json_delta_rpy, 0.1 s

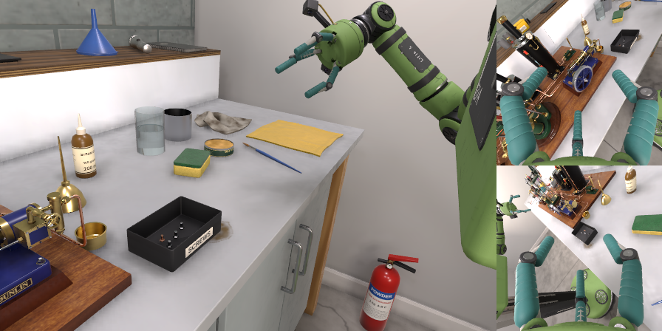R 398 -264 257, 40 81 -42, 88 -47 -7, 83. L 381 375 241, 69 -63 -37, -65 -76 7, 102. Camera 168 353 351, 41 -82 -41, -87 -48 8

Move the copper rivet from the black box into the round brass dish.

{"right": {"position": {"x": 6.2, "y": 15.4, "z": -6.0}, "rotation": {"roll": -3.4, "pitch": 1.7, "yaw": -0.6}, "grip": 0.64}}
